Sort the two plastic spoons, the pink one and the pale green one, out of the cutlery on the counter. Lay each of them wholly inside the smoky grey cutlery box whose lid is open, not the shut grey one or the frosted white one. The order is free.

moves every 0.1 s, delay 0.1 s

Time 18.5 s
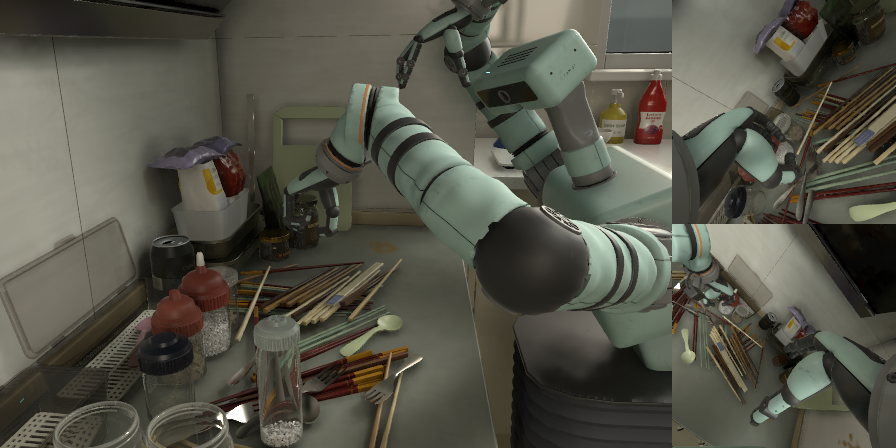C517 R541514487501600500401501515080t513490603i518589604m503590605e570502550 L495564443498600504587504451010t515477591i515444592m506463562e544543365

L542523503498512498500
L535522502498510499500
L528519502498508499500
L519514502499505499500
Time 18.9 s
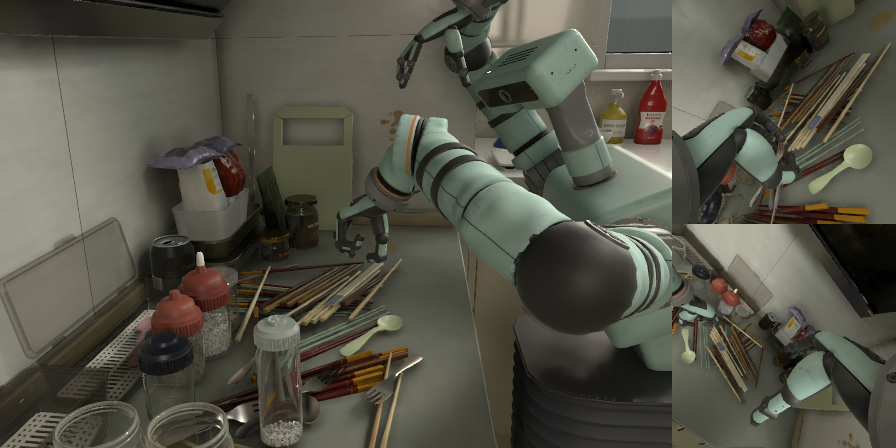C517 R541514487500600500401500515080t513490603i518589604m503590605e569502550 L513575444499600501577501436010t515477591i515444592m506463562e552545358

L512508502500503499500
L507503501500502499500
hold
hold
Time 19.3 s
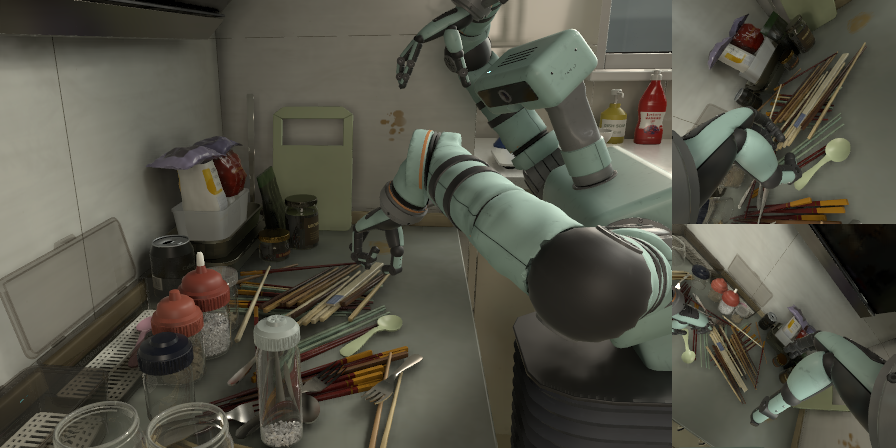C517 R541514487500600500401500515080t513490603i518589604m503590605e569502550 L516578444500600501575501434010t515477591i515444592m506463562e553545357

hold
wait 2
L500499502
hold
L500498501
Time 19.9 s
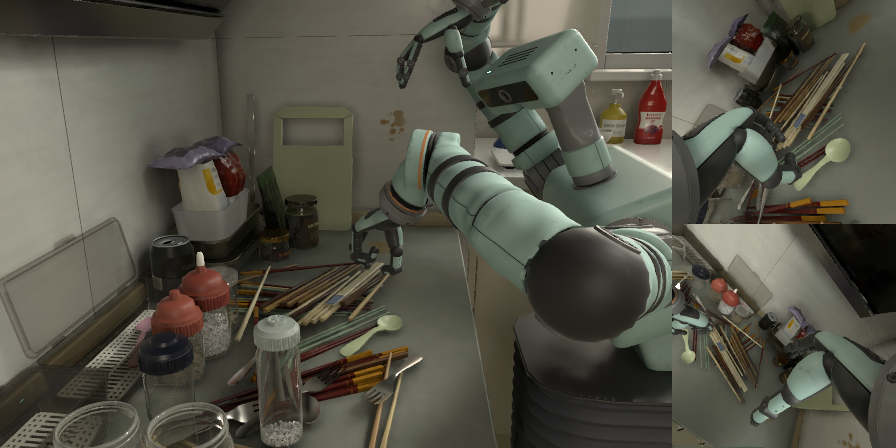C517 R541514487500600500401500515080t513490603i518589604m503590605e570502550 L515578444500600501575501434010t515477591i515444592m506463562e553545357

hold
hold
L501506501
L501515501
L501522500
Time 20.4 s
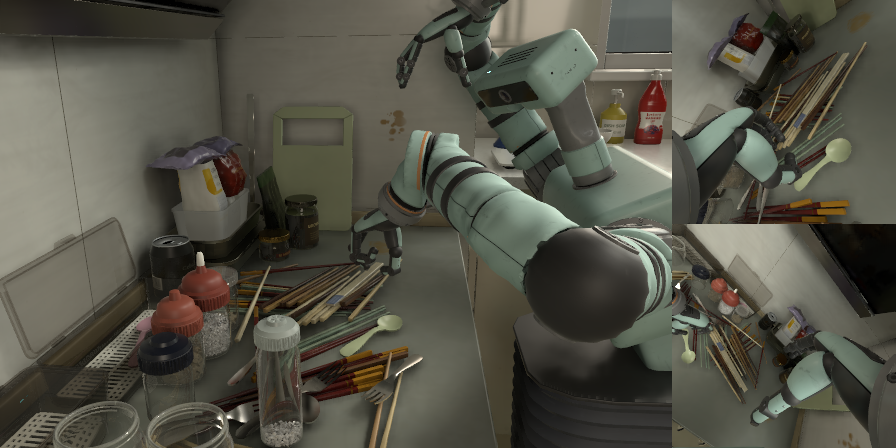C517 R541514487500600500401500515080t513490603i518589604m503590605e569502550 L515580444500600501575501434010t515477591i515444592m506463562e553546357

L501526500
L501529501499500500500
L501529501
L502526501
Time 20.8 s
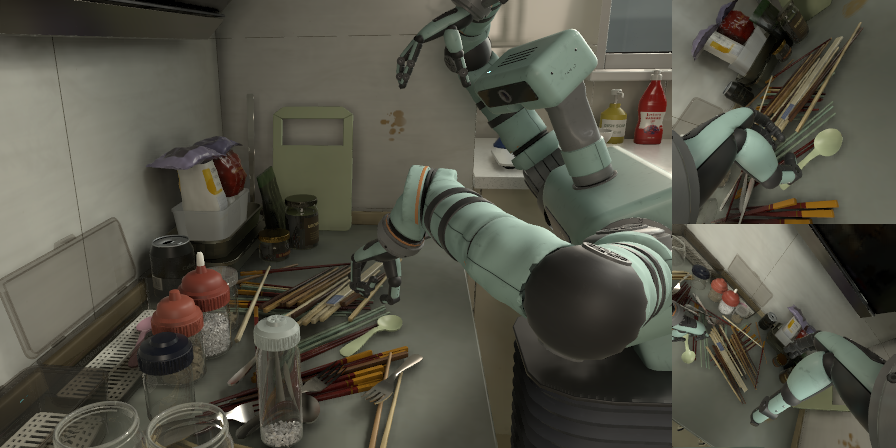C517 R541514487500600500401500515080t513490603i518589604m503590605e569502550 L515593444500600500575500434010t515477591i515444592m506463562e552551357

L502520501
L501513500
L501508500
L501504501
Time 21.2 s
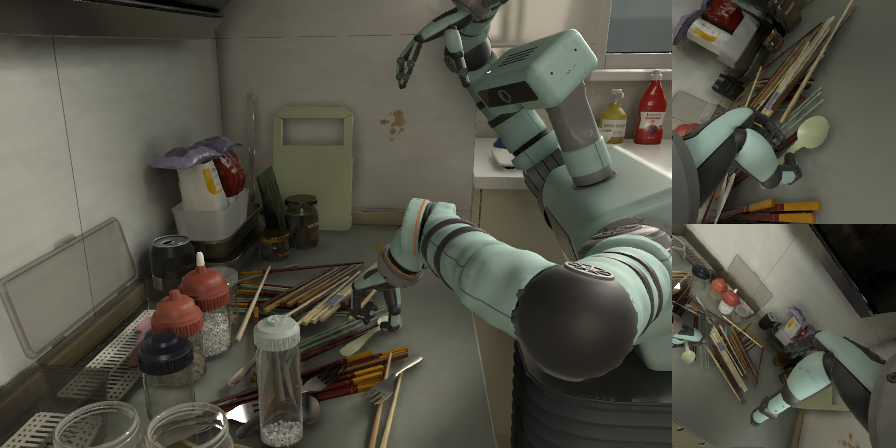C517 R541514487500600500401500515080t513490603i518589604m503590605e570502550 L515601444500600500575500434010t515477591i515444592m506463562e551553356

hold
hold
Lt500497500i500503500
Lt500495500i500505500
Li500505500
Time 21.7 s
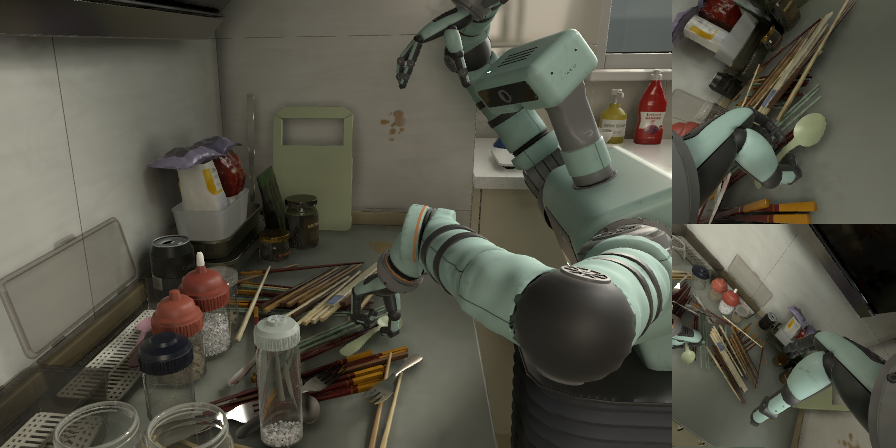C517 R541514487500600500401500515080t513490603i518589604m503590605e570502550 L515602444500600500575500434009t515476591i515445592m506463562e551554357

Li501505500
Li501505500
Li501505500
Lt500499500i500505500
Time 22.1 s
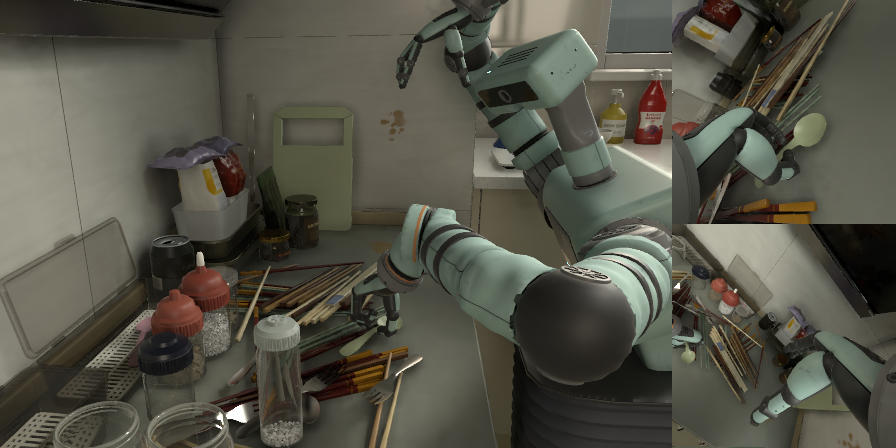C517 R541514487500600500401500515080t513490603i518589604m503590605e569502550 L515602444500600500575500434002t515472591i515451592m506463562e551554357

Lt500497500i500505500
Lt500500499i500501499
Lt500498498i500502498m500500499
Li501503498m500500497
